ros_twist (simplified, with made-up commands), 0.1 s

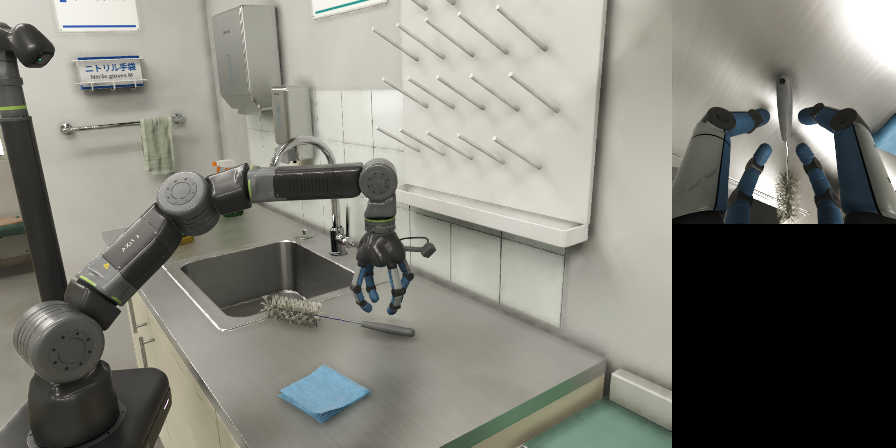R 599 132 71, 0 -1 -100, -93 -38 1, 50, tips 0 -33 147, 33 0 147, 0 33 147, -33 0 147. Camera 486 -838 518, 3 96 -28, 100 -5 -6

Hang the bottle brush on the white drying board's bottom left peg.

twist: {linear: {x: 0.071, y: -0.037, z: -0.003}, angular: {x: 0.00, y: -0.08, z: 0.19}}
gripper: {position: 0.050}
thumb: {thumb_x: 0.000, thumb_y: 0.000, thumb_z: 0.000}
index: {index_x: 0.000, index_y: 0.000, index_z: 0.000}
middle: {middle_x: 0.000, middle_y: 0.000, middle_z: 0.000}
ring: {ring_x: 0.000, ring_y: 0.000, ring_z: 0.000}
